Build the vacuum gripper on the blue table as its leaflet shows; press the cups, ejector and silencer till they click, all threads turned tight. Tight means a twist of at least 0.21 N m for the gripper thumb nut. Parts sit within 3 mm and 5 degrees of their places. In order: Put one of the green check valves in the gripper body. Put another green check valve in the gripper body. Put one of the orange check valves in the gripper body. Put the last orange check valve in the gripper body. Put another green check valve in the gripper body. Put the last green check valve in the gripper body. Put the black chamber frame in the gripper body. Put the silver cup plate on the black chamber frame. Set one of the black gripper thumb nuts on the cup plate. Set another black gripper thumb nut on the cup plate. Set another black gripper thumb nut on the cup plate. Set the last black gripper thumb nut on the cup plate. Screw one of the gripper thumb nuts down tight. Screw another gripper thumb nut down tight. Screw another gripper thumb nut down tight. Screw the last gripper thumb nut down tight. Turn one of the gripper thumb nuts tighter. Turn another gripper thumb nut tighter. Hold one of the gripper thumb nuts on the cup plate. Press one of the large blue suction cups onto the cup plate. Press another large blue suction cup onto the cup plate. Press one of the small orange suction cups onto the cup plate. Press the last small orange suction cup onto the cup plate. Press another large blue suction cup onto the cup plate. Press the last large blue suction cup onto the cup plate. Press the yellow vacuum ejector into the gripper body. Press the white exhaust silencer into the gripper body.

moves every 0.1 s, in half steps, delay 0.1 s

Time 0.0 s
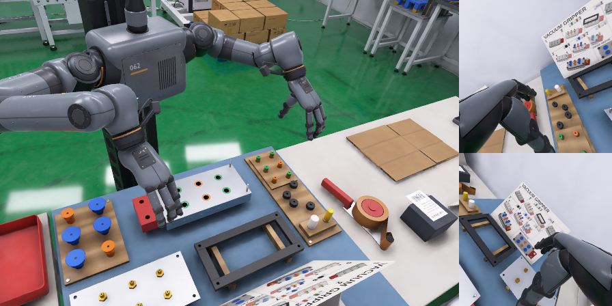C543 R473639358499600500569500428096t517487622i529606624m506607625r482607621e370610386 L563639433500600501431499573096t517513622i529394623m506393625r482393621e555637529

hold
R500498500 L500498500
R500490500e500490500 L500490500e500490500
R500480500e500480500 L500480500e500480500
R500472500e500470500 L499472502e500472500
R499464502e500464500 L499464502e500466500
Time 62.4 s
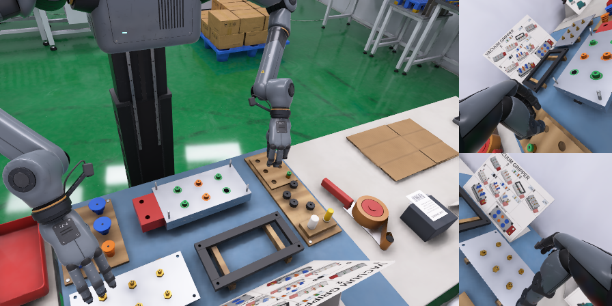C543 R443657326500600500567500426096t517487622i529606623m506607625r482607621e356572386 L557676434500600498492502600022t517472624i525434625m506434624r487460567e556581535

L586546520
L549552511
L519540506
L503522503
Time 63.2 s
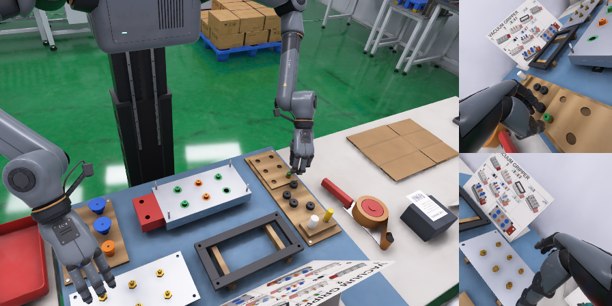C543 R443657326500600500567500426096t517487622i529606623m506607625r482607621e356572386 L573688438500600499491501600022t517472624i525434625m506434624r487460567e559583530

hold
hold
hold
L496514501
L490528500502500500500
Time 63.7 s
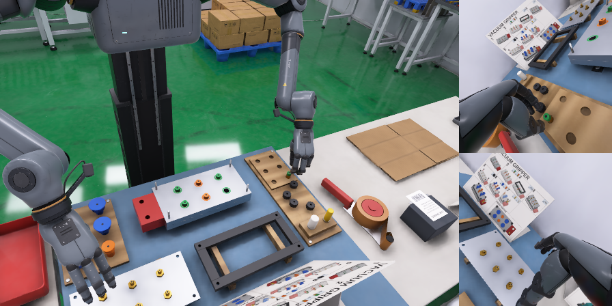C543 R443657326500600500567500426096t517487622i529606623m506607625r482607621e356572386 L573688438500600499491501600022t517472624i525434625m506434624r487460567e559584530

L488532499
L490528500t500497500i500504500m500503500
L494520501t500494500i499506500m500505500
hold
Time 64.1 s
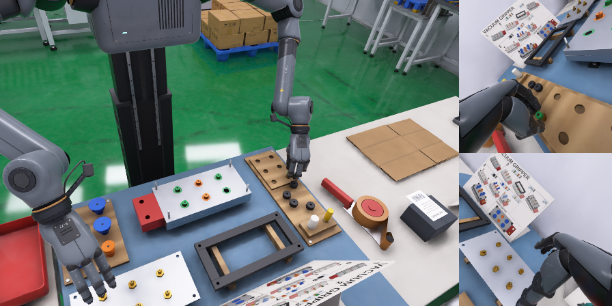C543 R443657326500600500567500426096t517487622i529606623m506607625r482607621e356572385 L571694438500600500491500600019t517471624i525436625m506436625r487460567e557589529

L500502500t500494500i499506500m500505500
Lt500495500i499506500m500505500
Lt500499500i500502500m500505500
Lt500495498i500503498m500502499
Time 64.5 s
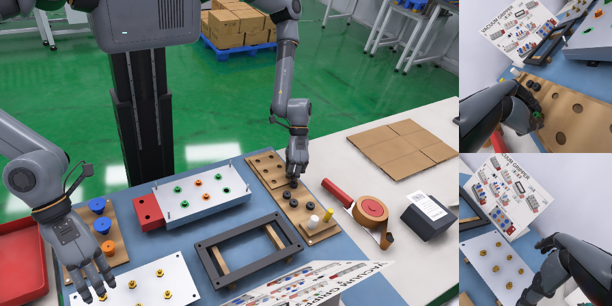C543 R443657326500600500567500426096t517487622i529606623m506607625r482607621e356572386 L570695438500600500491500600009t517467624i525441626m506441625r487460567e557589529

Lt501487495i500506497m500504497r500500498
Lt502481493i499509496m500506496r500500497
Lt502485495i499507498m500505497
Li499508498r500500497
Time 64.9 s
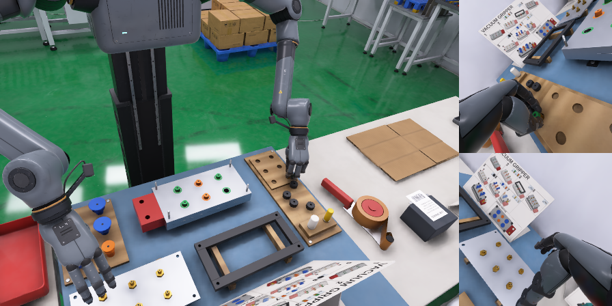C543 R443657326500600500567500426096t517487622i529606623m506607625r482607621e356572386 L570695438500600500491500600006t517464623i525442625m506441624r487460564e557590529

Lm500506498r500500497
Lm500507497
L500496500t502486495i499509497r500500497
L500482500t502485495
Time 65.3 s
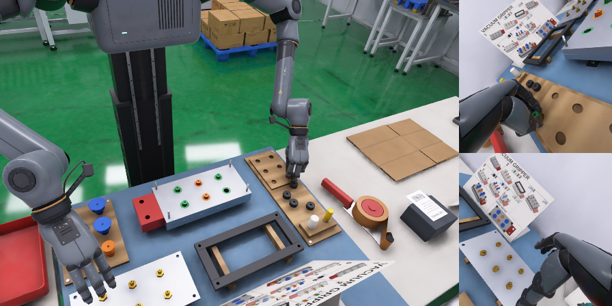C543 R443657326500600500567500426096t517487622i529606623m506607625r482607621e356572386 L570695438500600500491500600007t517465623i524442625m506441624r487460561e557589529

L498464500r500500497
L491432496r500499497
L474410488t502484495m500507497
L443412470t502483494i499510496m500508496
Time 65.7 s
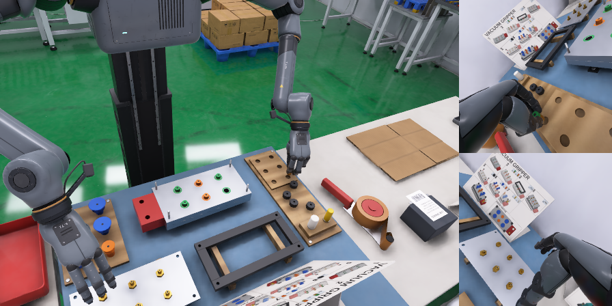C543 R443657326500600500567500426096t517487622i529606623m506607625r482607621e356572385 L569684437500600500491500600006t517465623i524442625m506441624r487459558e559580532

L413434457t503482493m500509496r500499499
L397460447r500498499e489538495
L388480441
L385492438
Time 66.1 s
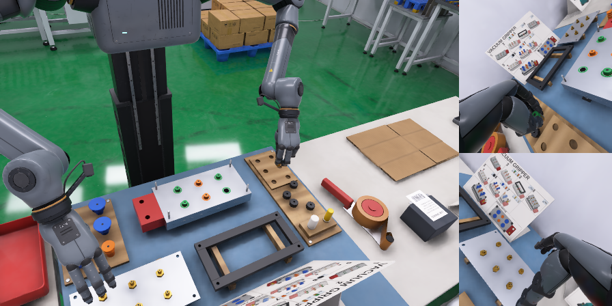C543 R443657326500600500567500426096t517487622i529606623m506607625r482607621e356572386 L550672428500600500491500600006t517464623i524442625m506441624r486457556e556587532

L383498438
L383502440
L388508443
L416524456
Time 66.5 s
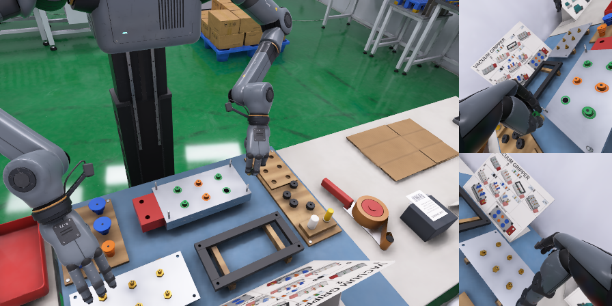C543 R443657326500600500567500426096t517487622i529606623m506607625r482607621e356572386 L525672415500600500491500600006t517464623i524442625m506441624r486457556e547608522

L445536471
L472532487
L490520498
L500510500
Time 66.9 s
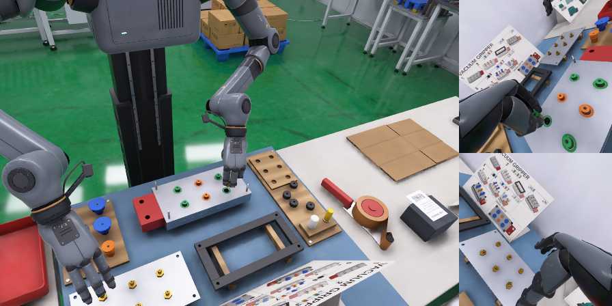C543 R443657326500600500567500426096t517487622i529606623m506607625r482607621e356572386 L515678409500600501492499600006t517464623i524442625m506441624r486457556e541615517

hold
hold
hold
hold
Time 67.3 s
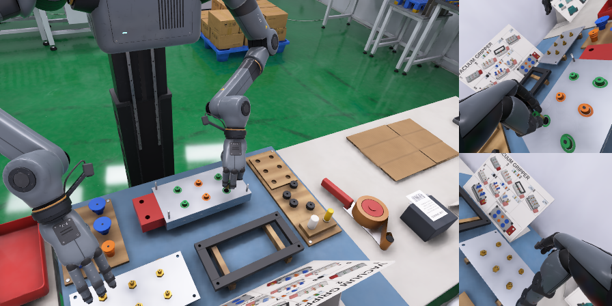C543 R443657326500600500567500426096t517487622i529606623m506607625r482607621e356572386 L515679409500600500492500600006t517464623i524442625m506441624r486457556e541615517

hold
hold
hold
L499510504494498499500
L499518506488498497500
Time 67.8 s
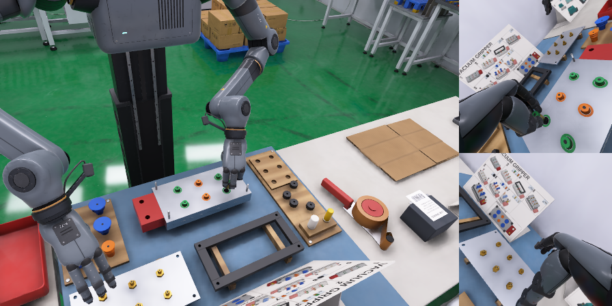C543 R443657326500600500567500426096t517487622i529606623m506607625r482607621e356572386 L515680409500600499491501600006t517464623i524442625m506441624r486457556e540615518

L497520505490500498500
L497516503
L500512500
L502510500e502498499
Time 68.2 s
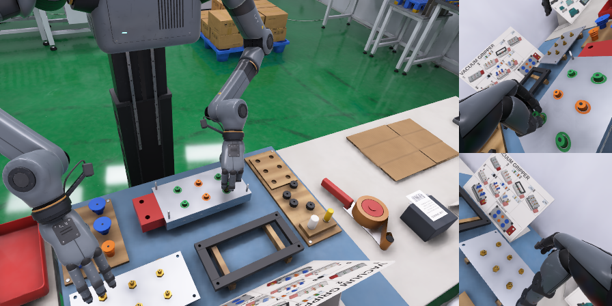C543 R443657326500600500567500426096t517487622i529606623m506607625r482607621e356572385 L514683410501600494491506599006t517464623i524442625m506441624r486457556e537616520

L502508500500500500500e504498499
hold
L500508502
Lt503484495i499511496
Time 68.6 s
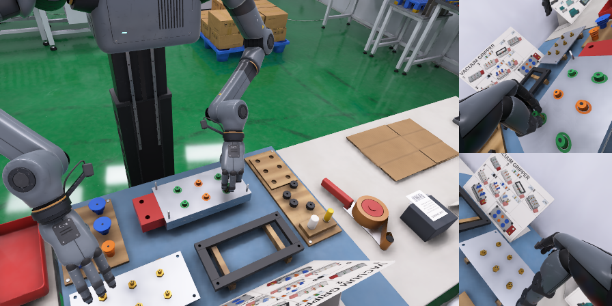C543 R443657326500600500567500426096t517487622i529606623m506607625r482607621e356572385 L514683410501600494491506599006t517464623i525442625m506441624r486457556e537616520

hold
hold
hold
L501498502
